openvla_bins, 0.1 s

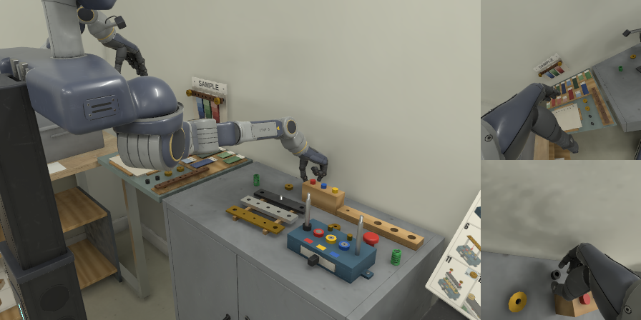R 245 65 1348, 4 90 44, 96 -16 23, 19, tips 15 23 124, 15 70 125, 6 44 74, -10 40 66, -21 39 60. L -346 -265 1256, 2 92 39, -54 34 -77, 96, tips 15 12 123, 21 -106 124, 4 -106 125, -13 -107 122, -28 -104 102. Base. Camera 1555, -2 -92 -40

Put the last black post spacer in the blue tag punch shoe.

130 130 128 128 128 128 49 128 128 128 128 128 128 128 128 128 128 128 128 128 128 128 128 128 128 128 128 128 255 128 128 128 128 128 128 128 128 128 128 128 128 128 128 128 128 128 128
